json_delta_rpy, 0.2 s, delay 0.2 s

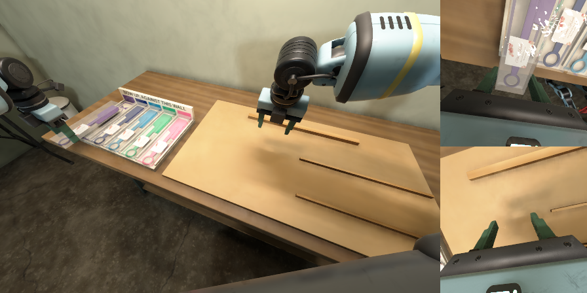R 558 -224 110, 23 -14 -96, -51 -86 0, 70. L 668 443 55, 0 -1 -100, -52 -85 1, 62. Base. Head -8 49. Camera 218 -11 439, 65 -9 -75, -14 -99 0

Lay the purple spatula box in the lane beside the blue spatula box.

{"left": {"position": {"x": 0.1, "y": 0.2, "z": -6.4}, "grip": 0.54}}
